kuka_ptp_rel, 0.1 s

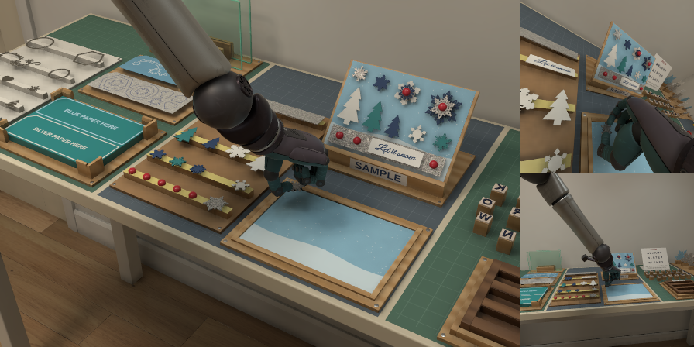R joints 36 70 -30 89 134 26 -116, 404 -484 16, 3 -4 -100, 64 -77 5, 6, tips 18 31 106, 18 62 108, 7 44 68, -10 41 60, -22 40 54. Torso joints 812. Base. Camera -425 -612 644, 80 18 -58, 21 -98 -2

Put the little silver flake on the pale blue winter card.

PTP_REL {A1 -0.03, A2 0.63, A3 -0.13, A4 -0.36, A5 0.43, A6 0.21, A7 -0.10}
GRIP(2.9)
